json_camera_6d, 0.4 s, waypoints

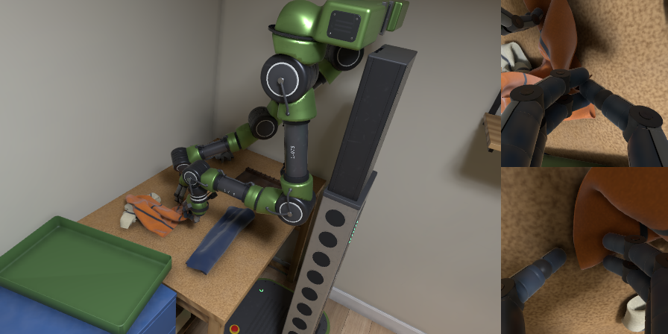R -285 141 1457, -23 86 46, -47 32 -82, 34, tips 0 -26 145, 12 25 147, -12 25 146. L -234 180 1270, -40 44 80, 47 85 -23, 0, tips 0 4 145, 12 -5 148, -12 0 145. Base. Camera 939, 13 -84 -52
{"right": {"position": [-0.285, 0.141, 1.457], "rotation": [0.852, 0.404, -0.334, -0.473, 0.318, -0.822], "gripper": 0.034, "thumb": [0.000, -0.026, 0.145], "index": [0.012, 0.025, 0.147], "middle": [-0.012, 0.025, 0.146]}, "left": {"position": [-0.234, 0.180, 1.270], "rotation": [0.785, -0.285, 0.549, 0.471, 0.851, -0.231], "gripper": 0.000, "thumb": [0.000, 0.004, 0.145], "index": [0.012, -0.005, 0.148], "middle": [-0.012, 0.000, 0.145]}, "base": [0.000, 0.000, 0.000]}

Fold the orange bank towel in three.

{"right": {"position": [-0.286, 0.142, 1.456], "rotation": [0.852, 0.404, -0.334, -0.473, 0.318, -0.822], "gripper": 0.022, "thumb": [0.000, -0.019, 0.145], "index": [0.012, 0.018, 0.147], "middle": [-0.012, 0.019, 0.146]}, "left": {"position": [-0.234, 0.180, 1.270], "rotation": [0.785, -0.286, 0.549, 0.471, 0.851, -0.231], "gripper": 0.000, "thumb": [0.000, -0.018, 0.132], "index": [0.012, 0.017, 0.136], "middle": [-0.012, 0.012, 0.138]}, "base": [0.000, 0.000, 0.000]}
